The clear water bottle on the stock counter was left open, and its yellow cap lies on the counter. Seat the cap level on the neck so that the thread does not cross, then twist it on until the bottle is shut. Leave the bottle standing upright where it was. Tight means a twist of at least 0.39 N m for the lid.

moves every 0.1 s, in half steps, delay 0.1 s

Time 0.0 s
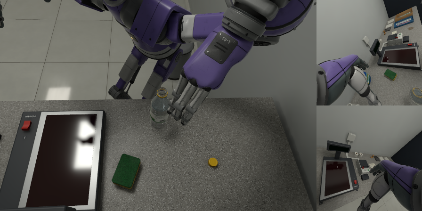C561 R431581352500600500433500426096t515488623i521606624m504606625r487607622e403572417 L523589306500600500567500574096t515512623i521394624m504394625r487393622e573593362

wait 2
Li501500500r500511501
Li502500500m501500500r500542494
Lm502500500r502564467
Li502500500r503552448
Lr503525455
Lr501503475
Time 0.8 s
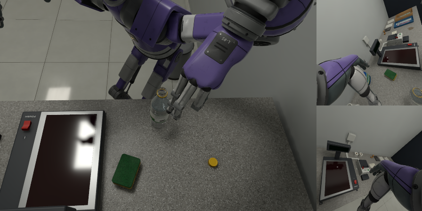C561 R431581352500600500433500426096t515488623i521606624m504606625r487607622e403572417 L523589306500600500567500574096t515512623i523395624m506394625r490460582e573593362

Lr500500492
Li500502501r500499496
R509510498497498495500t500505501i500495501m500495500r500495500 L509510498t500494501i500509501m500506500r500500498
R522524495493496488500e483504510 L522524493500498500500t500489501i500514501m500512500
R533540492491492479500i500495501m500495500r500495500e471514509 L538540489500496500500t500489501i500512500m500512500
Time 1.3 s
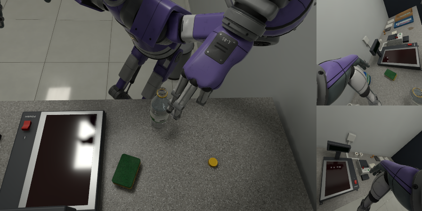C561 R433582352502600498434500425096t515491624i521603625m504604625r488604622e401573417 L524590306500600500567500574095t515509624i524401626m506397625r490460566e575596361

R544552491486490474500t500504500i500496500m500495500r500495500e461530500 L547552487500496500500t500487500i500510499m500512500
R551560488485488469500t500507501i500497500m500499500e455546491 L551560486500496500500t500487500i500511500m500512500
R553562487484488467500t500518502i500491501m500496500e455552489 L550564484500496498500t500487500i500512500m500512500
R552562489484488467500t500505501i500498500m500498500 L549566486500496498500t500489500i500506500m500512500
R554564489484488467500t500496499i500501500 L549568488500494498500t500496500i500505500m500505500
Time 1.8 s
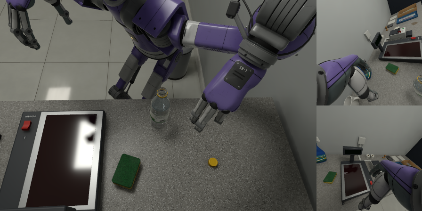C561 R447598348530594486443506418075t515505626i521593626m504598625r488598622e391584415 L537606302499600500564501577053t515488624i524421625m506418625r490460566e581611363

R552560489486488467500 L544568489t500497500m500504500
R553562487486488467500t500494499 L542570488500496498500t500498500
R553562487484488467500 L540572490500494500500t501486498i499507499m500508498r500500498
R555564487483488469500 L537574491500494500500t500499500i500501500m500501500r499500500
R555562487483488469500 L533574492500496500500t500501500i500499500r500500501
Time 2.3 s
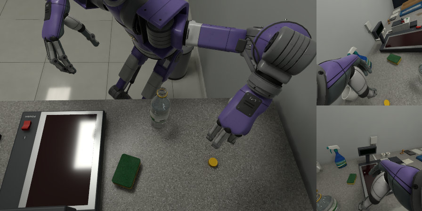C561 R461612345555581479453509412086t515496624i521597626m504597625r488598622e384601411 L547623299500600500561500579039t516479624i523426625m506425624r490460565e586618374

R557562486484488467500 L531576491500496500500r500500501
R555562485484488467500 L527578490500494500500
R555562487485488469500 L524578494
R557562488485488469500 L522578495500496500500
R557560486483488469500 L517578496500494500500
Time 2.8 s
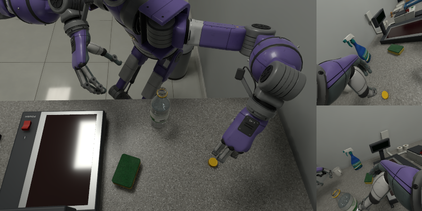C561 R478629341579556476467507406086t515496624i521597626m504597625r488598622e383624405 L555645297500600500557500582045t515483624i524423625m506423625r490460566e588623382

R560562484484488467500 L514582495
R560560484484488467500 L511582497500496500500e502524515
R557552488485490471500 L507574498500496500500e502522515
R546540491487492478500e540600504 L504558499e501516511
R531526493492494483500 L502538500500496500500
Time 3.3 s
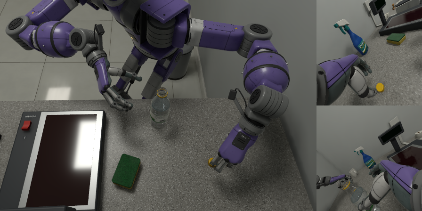C561 R492641338592533479477501403086t515496624i521597626m504597625r488598622e391653403 L557663296499600500554500584045t515483624i524423625m506423625r490460566e589628386

R516518494496498491500 L500522500
R509508498499500496500 L498510500
L500504500
hold
hold
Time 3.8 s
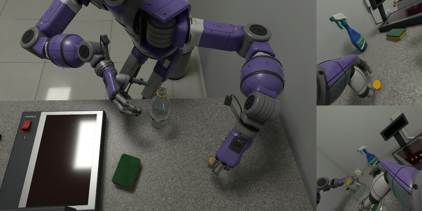C561 R496644337594526480479500402086t515496624i521597626m504597625r488598622e394659404 L558668296499600500553500585045t515483624i524423625m506423625r490460566e589629386

R502502499 L500502500
R516508496 L500514502
R530516495 L500526502
R543518492 L502534500
R550516490t500503500i500498500m500497500r500497500e537506476 L502538500t500497500i500502500m500503500
R546514491t500505500i500496500m500495500r500495500e529490474 L502536500t500493500i500503500
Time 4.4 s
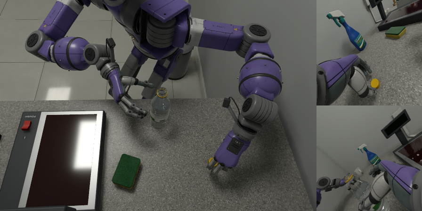C561 R504647336594526480479500402085t515497624i521597626m504597625r488597622e401662400 L558674296499600500553500585045t515483624i524423625m506423625r490460566e589630387

R537510493m500495500e518482478 L500528502t500498500i500502500m500502500
R524506494t500504500i500496500m500496500r500496500e514490485 L500518500t500493499i500503500m500503499
R516504496t500504500i500499500m500499500e511496490 L500512500t500502500i500501500m501500500
Rt500513501i500493501m500496500 L500506500i500500501
Rt500502500i500499500m500499500 Li500499500
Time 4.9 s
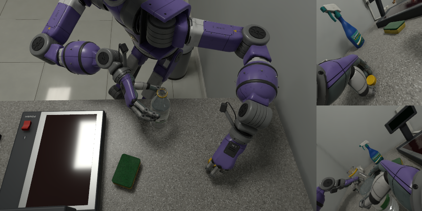C561 R510649334594526480479500402073t515503624i521592626m504591625r488592622e404659397 L558679296499600500553500585036t515478624i524427625m506427625r490460566e589631388

R500500500t500497500 Lm500499500
Rt500498499i500502499m500498500r500497500 Lt500498500i500503500m500503500
Rt500502499i500498499m500495500r500495500 Lt500495500i500505500m500505500
Rt500503500i500496500r500495500
Rt500505500i500495500m500495500r500495500 L500502500500500498500t500496500i500506500m500505500
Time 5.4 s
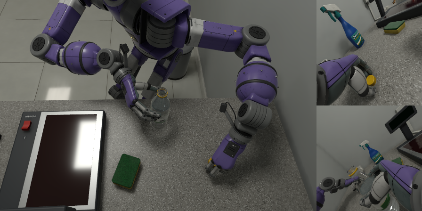C561 R510649334594526480479500402064t515508624i521588625m504586625r488587622e404659397 L558679296499600500553500585032t515477624i524430626m507430625r490460566e589631388

Rt500505500i500494500m500499500r500495500 Lt500497500i500505500m500505500
Rr500495500 Lt500497500i500506500m500505500
Rt500499500i500495500r500495500 Lt500501500i500506500m499500500
Rt500505500i500497500m500498500r500499500 Li500507500m500499500
Rt501519498i500491499m500494499r500498500 Lt500493499i499504499m500504499
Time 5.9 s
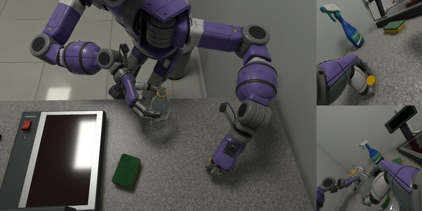C561 R510649334594526479479500402060t515509624i521582625m504585625r488582622e404659397 L557679296500600500553500585028t515477624i524435626m506433625r490460566e589631387

Rt502532494i500485498m500491498r500496500 Lt502479495i499509497m500510497r500500498
Rt502534493i499482498m500490499 Lt503468489i498514494m499515494r500500497
Rt502534492i499481497m500488498r500495499 Lt504467488i498516494m499515494
Ri499480497m500487498r500494499 L502502500500500500500i497517494m499516493r500500497
Lr500500497
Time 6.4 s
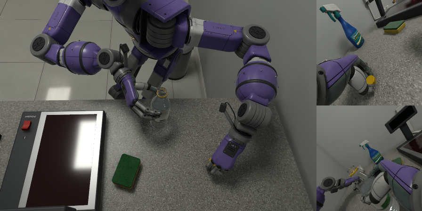C561 R510649334594526480479500402054t516513624i521581625m504584625r487582622e404659397 L558679296500600500553500585023t515473624i524435625m506435625r490460563e589631388

R500500500t501533492
Lr500500497
hold
L500498500
L500484500r500499498
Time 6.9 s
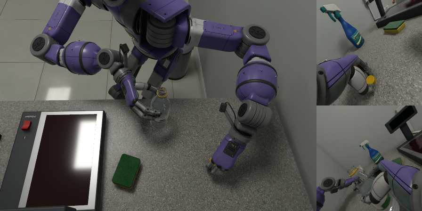C561 R510649334594526480479500402054t516513624i521581625m504583625r487582621e404659397 L558679296500600500553500585023t515473624i524435625m506435625r490460559e589631388

L498464500
R500502500 L493438502
R500504500 L488418507r500499499e500484498
R500506500 L480404515e500480500
R500506500500500500500 L472398522e500476500
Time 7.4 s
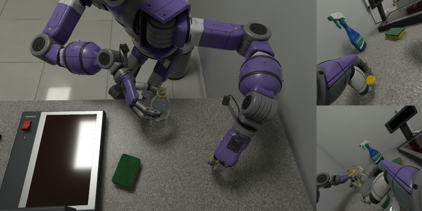C561 R510649334594526480479500402054t516513624i521581625m504583625r487582621e404660397 L556665298500600500553500585023t515473624i524435625m506435625r490458557e589627388

L463398532r500499499e500476500
L454402536e499476496
L446410542
L441416547
Rt499533492m501489498r501495500 L435424553502498500500
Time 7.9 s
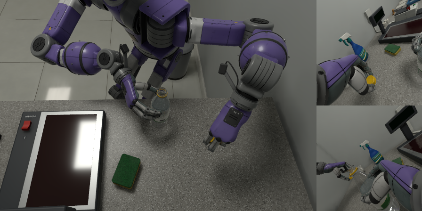C561 R510649334594526480479500402054t516513624i521581625m504583625r487582621e404660397 L543637308500600499553500585023t515473624i524435625m506435625r490457556e589620387

L430432556
L423438561
L421448560e495474480
L417460565e492474475
L417472565
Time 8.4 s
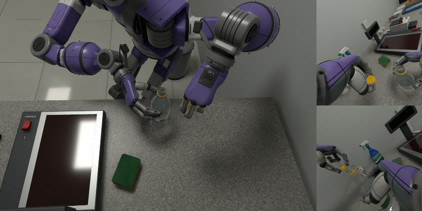C561 R510649335594526480479500402054t516513624i521581625m505583625r488582622e404660397 L525623323501600500552500585023t515473624i524435625m506435625r490457556e587612383

L430490554
L446506540500500502500
L467514525
L487516511501500502500
L498510501
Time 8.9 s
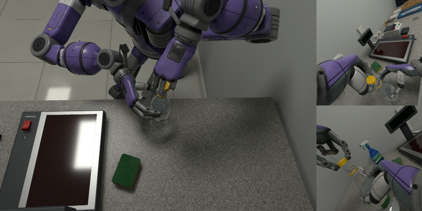C561 R510649335594526480479500402054t516513624i521581625m505583625r488582622e404660397 L511623334500600500552500586023t515473624i524435625m506435625r490457556e586609381

hold
hold
L498510500
Rt498533492 L498520500
L498520500
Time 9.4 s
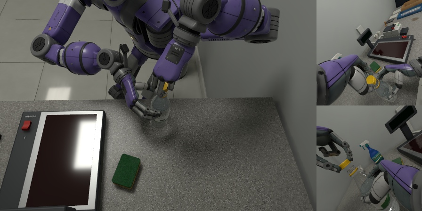C561 R510649335594526480479500402054t516513624i521581625m505583625r488582622e404660397 L511625334500600500552500585023t515473624i524435625m506435625r490457556e586610382

L498514500
L500510500
L500510498
L500510498
L500508500
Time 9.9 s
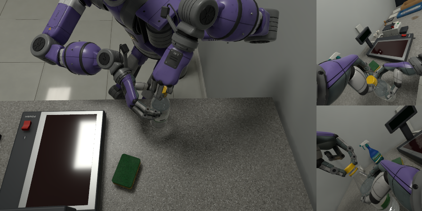C561 R510649335594526480479500402054t516513624i521581625m505583625r488582622e404660397 L511628334500600500552500586023t515473624i524436625m506436625r490457556e587611383

hold
hold
L500506500500542498500
L500506500500582498500
L500506498502602500500
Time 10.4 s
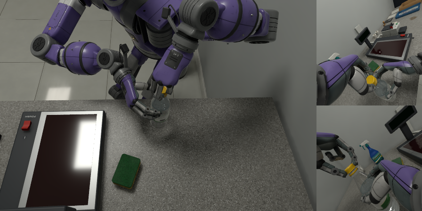C561 R510649335594526479479500402054t516513624i521581625m505583625r488582622e404660397 L511628334500600499573500569023t516473624i524436625m506436625r490457556e587616380

L500508500502606500500t503468487
L500506502500608500500e482534427
L500506500500606498500
L500506500500606498500
L500506500500606498500
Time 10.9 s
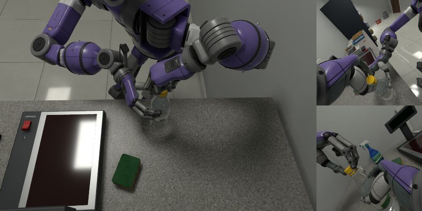C561 R510649335594526479479500402054t516513624i521581625m505583625r488582622e404660397 L511628334500600500598500482023t516473624i524436625m506436625r490457556e582623361

L500506500500604500500
L500506498500598498500t501475492i498513496m500511496
Rt497533492 L500506498500564498500t500491498i499504499m500504499
L500506500500528498500t500501500i500499500m500499500
Lt500501500
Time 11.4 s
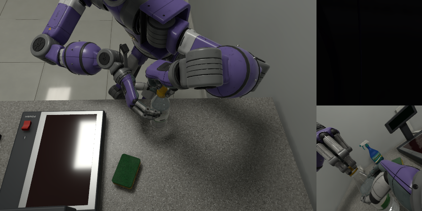C561 R510649335594526480479500402054t516513624i521581625m505583625r488582622e405660397 L511628334499600500568500427024t516474624i524435625m506435625r490457556e573623347

Lt500501500i500498500m500498500
Lt500501500i500498500m500497500
Lt500504500i500494500m500494500r500501502
Lt500505500i500494500m500493501r500501505
Lt500503500m501496501r500501505
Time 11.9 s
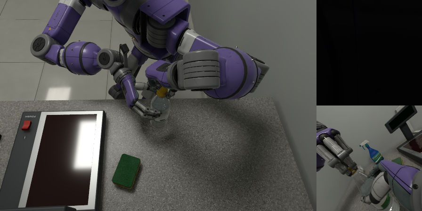C561 R510649335594526480479500402054t516513624i521581625m505583625r488582622e404660397 L511629334500600500567500426033t515478624i524430625m506430625r490458557e573623347

Lr500501506
L500500498500492500500t500499500r500501505
L500500498500458500500r500501504
L500500498500422500500e539506557
L500498500500402500500r500500501
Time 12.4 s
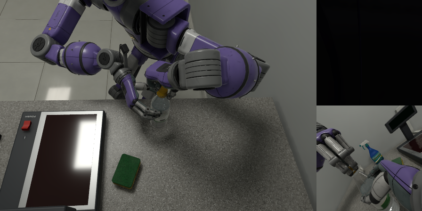C561 R510649335594526480479500402054t516513624i521581625m505583625r488582622e404660397 L511629334501600500585499447037t516480624i524427625m506428626r490460565e577623353

L500498500500396502500r500500501
L500498500500396502500
L500498500500394502500e531494580
L500498498500396500500
L500498498500398500500
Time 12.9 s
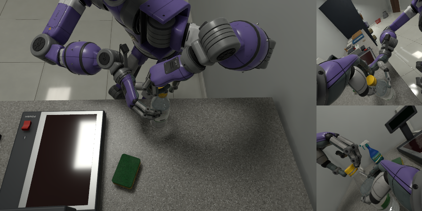C561 R510649335594526480479500402054t516513624i521581625m505583625r488582622e404660397 L511629334501600500593499537037t516479624i524427625m506428626r490460566e586621373

L500498500500398500500
L500498500498404501500e501446546
L500498500498438501500
L500500498500476502500
hold
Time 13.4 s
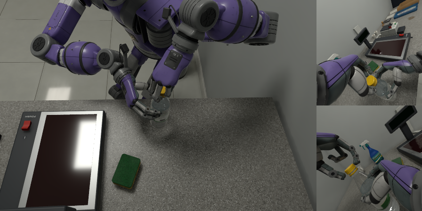C561 R510649335594526480479500402054t516513624i521581625m505583625r488582622e404660397 L511628334500600500552500585037t516479624i524427625m506428626r490460566e587611382

Lt499497500i500503500m500503500
Lt499495500i500505500m500506500
L500500500i500505500
Lt500496500i500505500m500506500
Lt500501500i500505500m500506500
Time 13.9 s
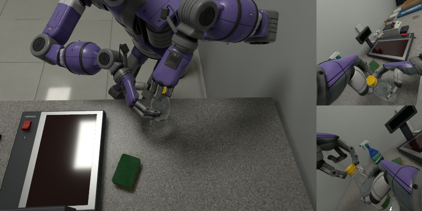C561 R510649335594526480479500402054t516513624i521581625m505583625r488582622e404660397 L511628334500600500551500586028t515476625i524433625m506433626r490460566e587611382

Li500505500m500501500
Lt500498500i500501500m500502499
Lt501484496i499505498m499506497r500500499
Lt503473492i498510496m499512495r500500497
Lt502475492
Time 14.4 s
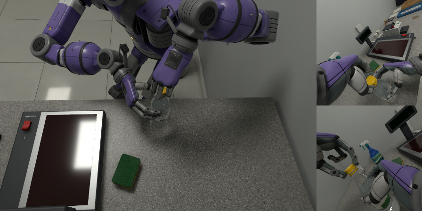C561 R510649335594526480479500402054t516513624i521581625m505583625r488582622e404660397 L511628334500600500552500586025t515475624i524435625m506435625r490460566e587611382

L500500500500508500500t502477493i499511497r500500497
L500500500500542500500r500500497
L500500500500580500500
L500500498500600500500t502476492i498512496m500512495r500500497
L500500498500602500500t502473491i498513496m500514495r500499497
